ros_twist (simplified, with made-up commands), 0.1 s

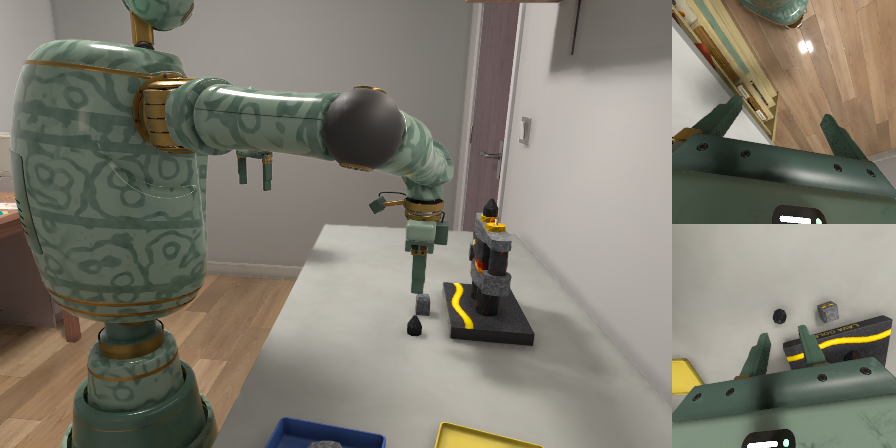R 426 -393 99, 1 0 -100, 73 68 1, 40. L 382 220 183, 0 0 -100, -15 99 0, 110. Base. Camera -146 -972 422, 54 80 -26, 83 -55 2

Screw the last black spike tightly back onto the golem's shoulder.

right_twist: {linear: {x: -0.009, y: -0.001, z: -0.085}, angular: {x: 0.00, y: 0.00, z: 0.24}}
right_gripper: {position: 0.040}
left_twist: {linear: {x: 0.000, y: 0.000, z: 0.000}, angular: {x: 0.00, y: 0.00, z: 0.00}}
left_gripper: {position: 0.110}
cmd_vel: {linear: {x: 0.000, y: 0.000}, angular: {z: 0.00}}
